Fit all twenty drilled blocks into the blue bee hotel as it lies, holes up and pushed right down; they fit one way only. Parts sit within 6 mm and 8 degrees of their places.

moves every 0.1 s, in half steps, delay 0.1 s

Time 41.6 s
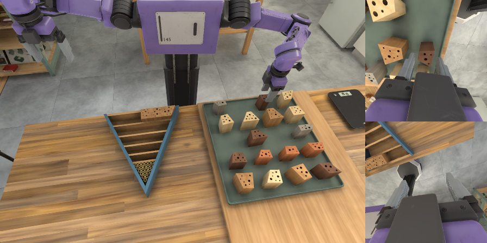C555 R394611389500600500400500500094e366597458 L591671399500600500494500600052e629633472

L500526500
L500518500
L500510500
L500504500
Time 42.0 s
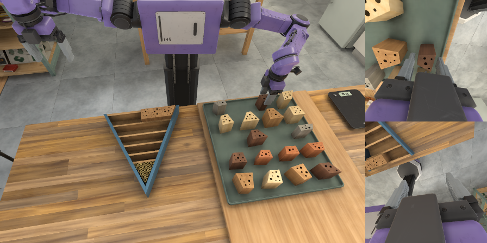C555 R394611389500600500400500500094e366597458 L591675399500600500494500600052e629634473

L500502500500500500460
L500500500500500500460
L500500500500500500462
hold
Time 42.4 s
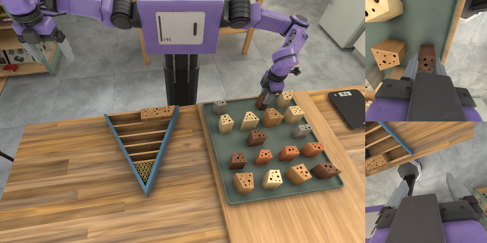C555 R394611389500600500400500500094e366597458 L591675399500600500494500600038e629634473

L500496500
L500482500
L500460500
L500432500
L499410499
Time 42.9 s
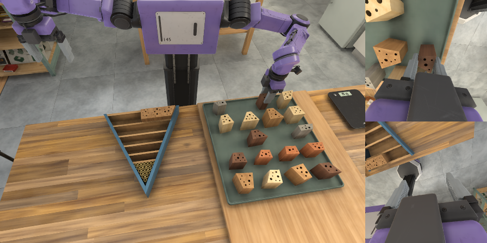C555 R394611389500600500400500500094e366597458 L591673399500600500494500600038e629633472

L488404492
L474410481
L447436460
L421462441500498500500
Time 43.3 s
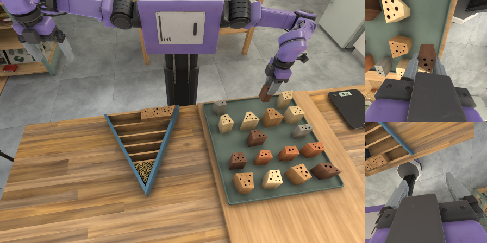C555 R394611389500600500400500500094e366597458 L588655398500600500494500600038e631619464

L405482429
L396490424
L390494424499498501500
L389496426
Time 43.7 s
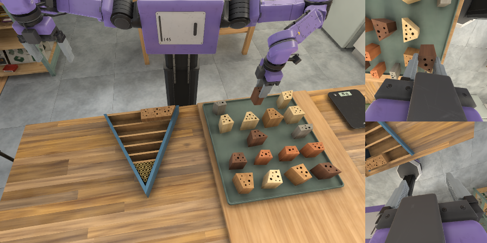C555 R394611389500600500400500500094e366597458 L574652387501600501493499600038e628600451

L386498429497496503500
L384498432
L382498436
L380498439499498501500e404468412
